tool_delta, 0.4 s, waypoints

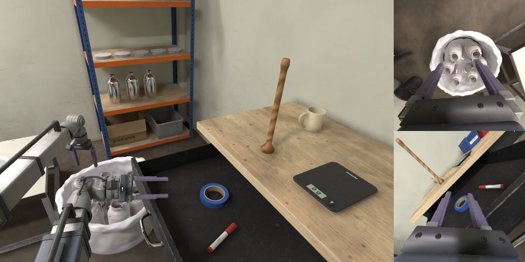R -91 551 576, 98 12 18, 4 71 -70, 40. L -528 761 949, 0 100 0, -100 0 4, 80. Camera 1461, 1 51 86, 100 -2 0

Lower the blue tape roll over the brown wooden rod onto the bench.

R480476600509487459500 L500500500
